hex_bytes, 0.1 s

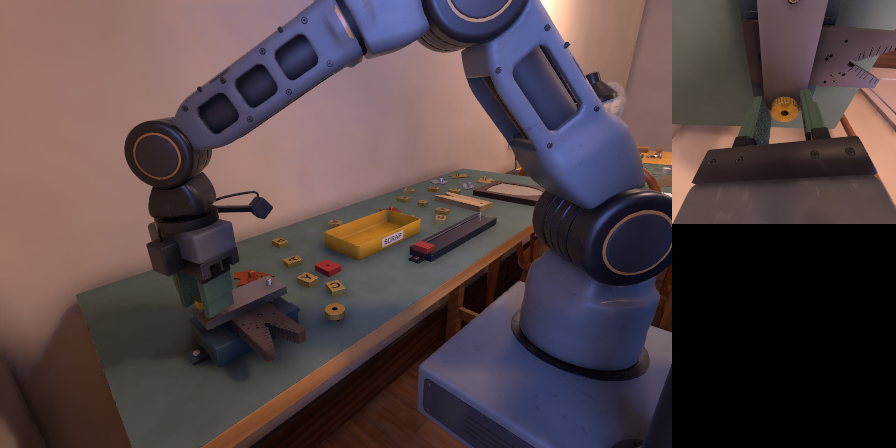R -180 239 389, 2 100 1, 83 -1 -56, 39. Base. Camera 316, -2 35 94, 100 5 0

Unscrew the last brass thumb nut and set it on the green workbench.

7FE7FF7F78007F0AA896F800800800
